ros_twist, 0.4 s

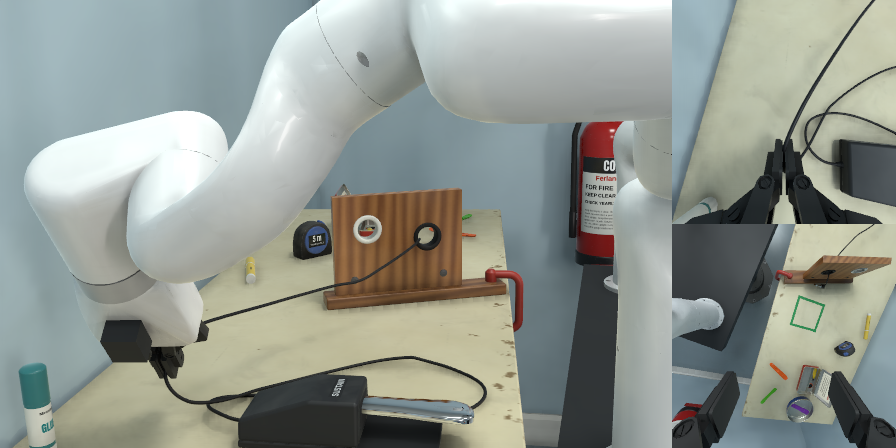R 302 -270 374, 7 23 -97, 88 44 17, 89. L 543 470 81, 16 -59 -79, -97 -26 0, 3. Camera 121 1081 373, 34 -91 -22, -94 -34 -4

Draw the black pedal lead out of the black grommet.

right_twist: {linear: {x: 0.000, y: 0.000, z: 0.000}, angular: {x: 0.00, y: 0.00, z: 0.00}}
right_gripper: {position: 0.089}
left_twist: {linear: {x: -0.019, y: -0.054, z: -0.052}, angular: {x: 0.10, y: 0.01, z: -0.24}}
left_gripper: {position: 0.000}
